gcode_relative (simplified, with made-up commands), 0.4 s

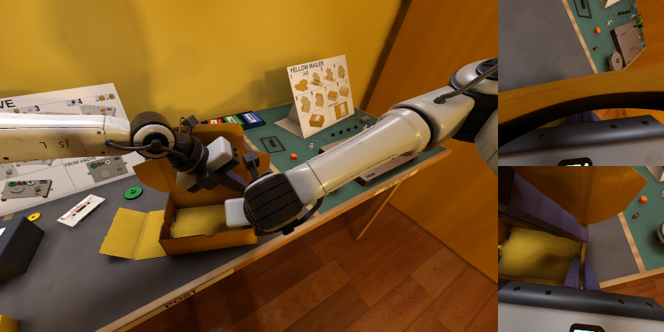R 435 -75 42, 52 -2 -85, -3 -100 0, 8. L 474 -67 98, 15 -61 -78, -7 -79 61, 0. Base. Camera 152 -14 457, 75 -13 -65, -17 -99 0

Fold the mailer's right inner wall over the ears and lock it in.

T1 G91 G1 X-0.6 Y1.6 Z-3.8 A0.0 B0.0 C0.0 S6.0
T2 G91 G1 X-0.2 Y2.4 Z-16.7
